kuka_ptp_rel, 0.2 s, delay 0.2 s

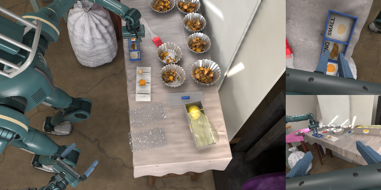R joints -38 51 29 128 -44 50 -82, 340 -237 150, 46 89 -7, 89 -46 7, 110. L joints 52 73 -56 101 -100 87 -50, 421 412 23, 1 -2 -100, -96 -27 0, 23. Torso joints 245. Base. Camera 620 -572 1471, -6 43 -90, 99 17 1

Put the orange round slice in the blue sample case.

L: PTP_REL {A1 0.28, A2 -0.61, A3 1.17, A4 2.68, A5 -0.13, A6 -1.32, A7 9.79}
L: GRIP(27.0)
